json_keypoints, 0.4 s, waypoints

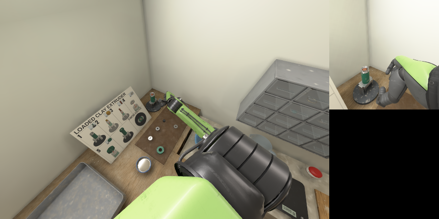R 542 -370 176, 54 17 -83, 55 -82 19, 26, tips 17 19 106, 16 75 108, 6 44 74, -10 41 66. Base. Head -38 52. Camera 109 -47 754, 49 -38 -78, -62 -79 0
{"arm": {"points": [477.8, -390.5, 274.8, 529.6, -351.5, 171.2, 554.7, -389.0, 179.8], "thumb": [16.5, 18.6, 106.0], "index": [16.2, 75.2, 107.6], "middle": [6.5, 43.9, 74.1], "ring": [-10.2, 40.5, 65.7]}, "base": [0.0, 0.0, 0.000], "head": [-0.666, 0.900]}

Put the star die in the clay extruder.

{"arm": {"points": [404.4, -370.5, 248.1, 411.1, -355.9, 127.0, 444.3, -387.0, 133.8], "index": [16.0, 75.3, 107.5], "middle": [6.5, 43.2, 73.4], "ring": [-10.2, 40.4, 65.2]}, "base": [-0.1, 0.0, 0.000]}
